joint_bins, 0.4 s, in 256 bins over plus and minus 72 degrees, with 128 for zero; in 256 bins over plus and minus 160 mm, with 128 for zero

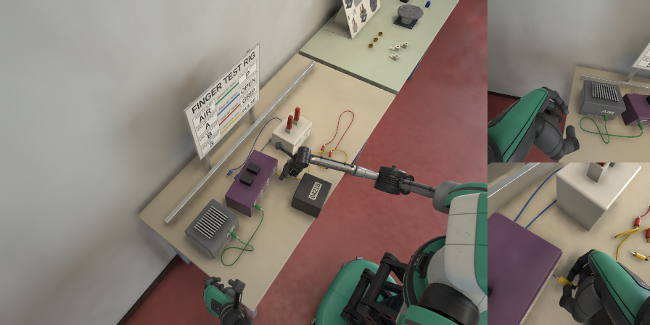R joints 60 13 -37 62 26 -90 110, 665 -127 34, 18 53 -83, 22 -84 -49, 1, tips 18 34 107, 19 55 108, 7 45 62, -10 43 56, -22 42 51. L joints 87 86 -72 101 -85 52 -125, 553 371 244, 18 -62 -77, -89 -43 14, 12, tips 17 -28 106, 18 -66 108, 7 -44 74, -10 -40 66, -21 -39 60. Torso joints 238. Base. Camera 369 454 1185, 35 -40 -85, -80 -60 -5

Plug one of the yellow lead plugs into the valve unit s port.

130 127 128 124 128 130 127 0 128 128 128 128 128 128 128 128 128 128 128 128 128 128 128 128 128 128 128 128 128 128 32 128 128 128 128 128 128 128 128 128 128 128 128 128 128 128 128 128 128 128
